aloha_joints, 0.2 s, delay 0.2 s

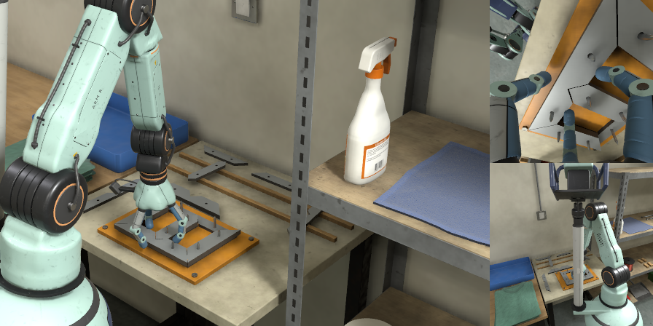R joints -33 23 138 -18 11 28, 252 189 41, 1 3 -100, 92 39 2, 73, tips 0 -39 146, 42 20 146, -42 20 145. Torso joints 273. Base. Camera -281 -1295 1059, 40 79 -47, 89 -45 1
[-0.583, 0.410, 2.405, -0.322, 0.194, 0.488, 0.51, 0.000, -0.039, 0.146, 0.042, 0.020, 0.146, -0.042, 0.020, 0.145, 0.273, 0.000, 0.000, 0.000]

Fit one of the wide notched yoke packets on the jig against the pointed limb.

[-0.595, 0.342, 2.374, -0.222, 0.299, 0.399, 0.55, 0.000, -0.039, 0.147, 0.042, 0.027, 0.147, -0.042, 0.028, 0.147, 0.273, 0.000, 0.000, 0.000]
